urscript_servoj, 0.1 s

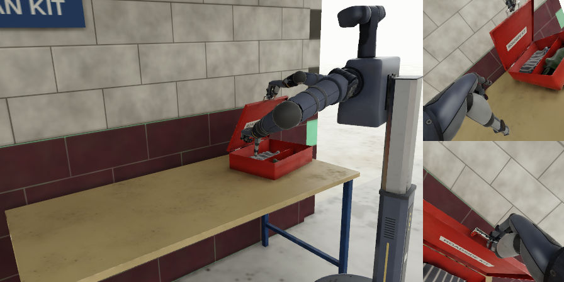R joints 70 49 -68 113 19 -70 68, 648 -203 423, 51 -3 -86, 86 -4 51, 0, tips 16 40 124, 22 51 126, 4 49 124, -13 53 122, -27 54 109. L joints 26 79 -56 125 11 -17 58, 475 238 253, 37 -23 -90, -77 47 -44, 72, tips 15 12 123, 15 -105 124, 7 -44 74, -10 -40 67, -21 -39 60. Torso joints 872. Base. Camera -425 1528 697, 64 -72 -25, -75 -66 -4
servoj([1.2245, 0.8599, -1.1877, 1.9748, 0.3296, -1.2292, 1.1929]) # right
rq_move(255) # right
set_thumb([0.016, 0.040, 0.124]) # right
set_index([0.022, 0.051, 0.126]) # right
set_middle([0.004, 0.049, 0.124]) # right
set_ring([-0.013, 0.053, 0.122]) # right
set_little([-0.027, 0.054, 0.109]) # right
servoj([0.4556, 1.3759, -0.9818, 2.1816, 0.1932, -0.2953, 1.0195]) # left
rq_move(64) # left
set_thumb([0.015, 0.012, 0.123]) # left
set_index([0.015, -0.105, 0.124]) # left
set_middle([0.007, -0.044, 0.074]) # left
set_ring([-0.010, -0.040, 0.067]) # left
set_little([-0.021, -0.039, 0.060]) # left
set_torso([0.872])
set_base([0.000, 0.000, 0.0000])

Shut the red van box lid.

servoj([1.1794, 0.8997, -1.1840, 2.0767, 0.3019, -1.2737, 1.2371]) # right
set_thumb([0.017, 0.056, 0.118]) # right
set_index([0.020, 0.041, 0.121]) # right
set_middle([0.004, 0.048, 0.123]) # right
set_ring([-0.012, 0.051, 0.121]) # right
set_little([-0.027, 0.053, 0.108]) # right
servoj([0.4439, 1.3806, -0.9728, 2.1878, 0.1780, -0.2957, 1.0329]) # left
rq_move(65) # left
set_base([0.000, 0.000, 0.0002])
